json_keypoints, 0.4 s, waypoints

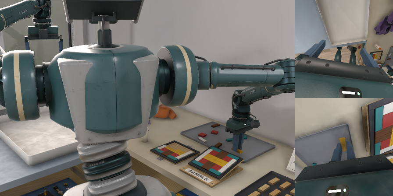R 192 -553 42, 0 1 -100, -31 95 0, 16. L 526 148 376, 0 0 -100, 0 -100 0, 110. Base. Camera -805 153 611, 91 -30 -30, -31 -95 1
{"right": {"points": [191.9, -553.4, 161.9, 197.8, -569.8, 41.8, 186.6, -535.8, 42.0]}, "left": {"points": [526.2, 147.6, 495.7, 526.5, 82.7, 375.7, 526.3, 212.7, 375.7]}, "base": [0.0, 0.0, 0.000]}

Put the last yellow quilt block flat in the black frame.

{"right": {"points": [292.1, -465.7, 173.6, 297.5, -480.8, 53.5, 285.8, -449.9, 53.7]}, "left": {"points": [526.5, 147.6, 495.5, 526.8, 82.6, 375.5, 526.6, 212.6, 375.5]}, "base": [-0.2, 0.0, 0.000]}
